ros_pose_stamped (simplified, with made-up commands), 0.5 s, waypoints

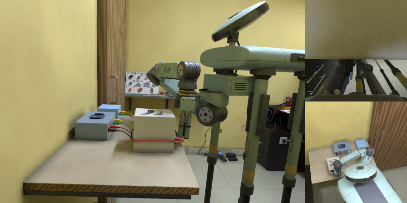R 407 92 50, 2 0 -100, -23 -97 0, 11. Base. Camera 747 804 307, -28 -95 -17, -96 27 4
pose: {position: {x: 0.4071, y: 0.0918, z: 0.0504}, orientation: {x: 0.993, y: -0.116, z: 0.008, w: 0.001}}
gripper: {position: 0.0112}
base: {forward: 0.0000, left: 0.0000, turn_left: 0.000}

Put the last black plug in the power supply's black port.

pose: {position: {x: 0.4285, y: 0.0863, z: 0.0504}, orientation: {x: 0.993, y: -0.116, z: 0.008, w: 0.001}}
gripper: {position: 0.0000}
base: {forward: -0.0001, left: -0.0001, turn_left: 0.000}
